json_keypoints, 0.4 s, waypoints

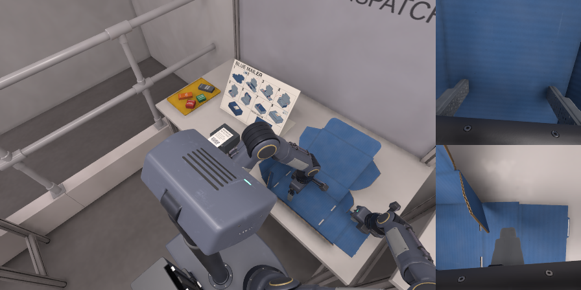R 507 -203 859, 24 35 -91, 10 -94 -33, 0. L 467 32 815, 0 0 -100, -100 -1 0, 110. Base. Camera -48 -148 1831, 33 50 -80, 76 -65 -9
{"right": {"points": [478.7, -245.2, 967.4, 506.3, -194.1, 861.9, 508.2, -212.8, 855.2]}, "left": {"points": [467.1, 32.6, 934.8, 402.2, 31.4, 814.8, 532.0, 33.2, 814.9]}, "base": [0.0, 0.0, 0.000]}

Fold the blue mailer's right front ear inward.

{"right": {"points": [389.7, -277.5, 949.7, 417.4, -226.3, 844.3, 419.4, -245.5, 837.5]}, "left": {"points": [466.2, 32.6, 927.4, 401.2, 31.6, 807.4, 531.2, 32.9, 807.4]}}
